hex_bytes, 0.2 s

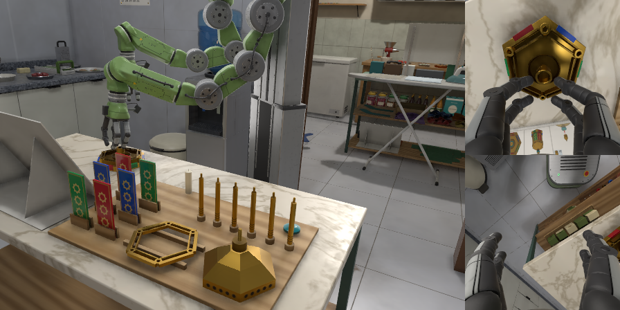R -434 315 1537, 0 100 0, 43 0 -91, 126, tips 18 -74 147, 18 74 147, -18 74 147, -18 -74 147. L -399 417 1183, -10 99 -10, 68 0 -73, 32, tips 18 25 146, 18 -23 146, -18 -23 146, -18 23 146. Base. Camera 1315, 1 35 94, 100 -3 0

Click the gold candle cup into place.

8128077F680080080000080080080080080080080080080080080080080A80E7F6800800800ACB8008008008008008008008008008008008007FD802802
